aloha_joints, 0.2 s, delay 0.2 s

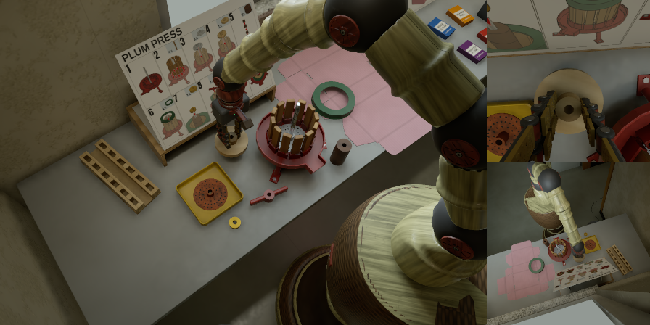R joints 29 29 30 88 0 33 13, 543 -280 866, 0 0 -100, -67 -74 0, 33. Torso joints 266. Base. Camera 399 301 1831, 8 -46 -88, -98 -21 2
[0.501, 0.504, 0.532, 1.534, 0.001, 0.570, 0.229, 0.25, 0.266, 0.000, 0.000, 0.000]

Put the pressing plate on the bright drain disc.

[0.501, 0.475, 0.515, 1.541, 0.001, 0.613, 0.229, 0.18, 0.266, 0.000, 0.000, 0.000]
